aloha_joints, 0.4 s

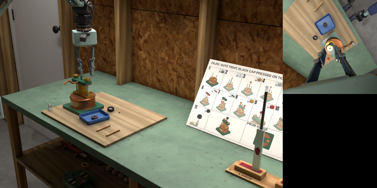R joints 15 39 30 93 -23 54 -43, 556 61 203, 0 1 -100, -91 41 1, 34. Torso joints 427. Base. Camera -305 -1131 650, 66 66 -36, 70 -71 0
[0.265, 0.680, 0.529, 1.631, -0.394, 0.942, -0.746, 0.25, 0.427, 0.000, 0.000, 0.000]

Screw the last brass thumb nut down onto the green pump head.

[0.397, 0.745, 0.731, 1.625, -0.552, 0.998, -1.560, 0.25, 0.427, 0.000, 0.000, 0.000]
